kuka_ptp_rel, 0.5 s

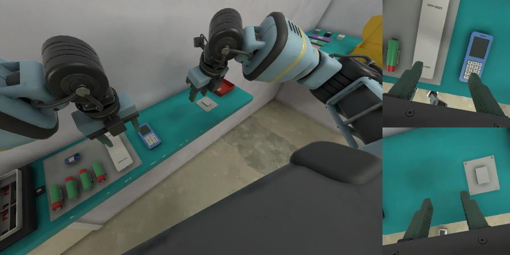R joints 113 49 -68 114 -105 93 48, 543 -212 108, 35 9 -93, 24 -97 0, 43. L joints 123 21 -81 106 -98 100 98, 488 49 94, 18 3 -98, 24 -97 1, 70. Torso joints 329. Camera 208 -32 403, 57 -26 -78, -42 -91 0

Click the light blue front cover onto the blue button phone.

L: PTP_REL {A1 6.28, A2 7.66, A3 -2.95, A4 14.20, A5 0.19, A6 -0.58, A7 6.43}
